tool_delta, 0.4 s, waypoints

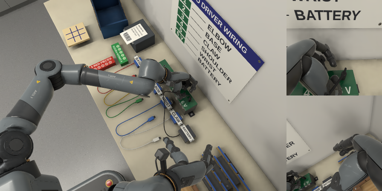R 83 624 110, 1 68 74, 95 23 -22, 96, tips 17 -13 122, 29 106 124, 6 107 125, -18 107 121. L 130 861 366, 34 81 -48, -72 -10 -68, 8, tips 17 -29 108, 25 -63 109, 6 -44 75, -13 -40 67. Camera 949, -6 92 39, 100 6 0

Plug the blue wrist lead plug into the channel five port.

R500500500500500500500 L501516429508481534499t500499500i500500500m500500500r500500501
